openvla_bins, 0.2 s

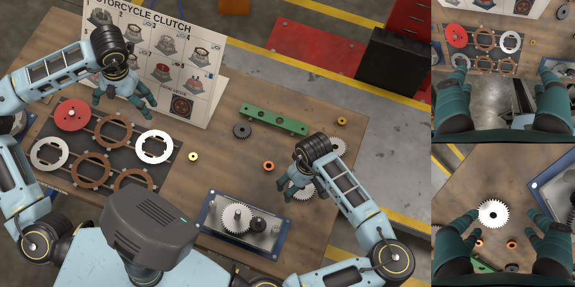R 224 114 1510, -2 45 89, -88 42 -24, 78, tips 19 -47 131, 19 47 131, -19 47 131, -19 -47 131. L -217 -99 1338, -1 44 90, 96 26 -12, 112, tips 19 66 131, 19 -66 131, -19 -66 131, -19 66 131. Base. Camera 1466, 1 -44 -90

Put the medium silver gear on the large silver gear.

134 125 135 128 131 137 178 128 128 128 128 128 128 128 128 128 128 128 128 128 128 128 128 128 128 255 128 128 128 128 128 128 128 128 128 128 128 128 128 128 128
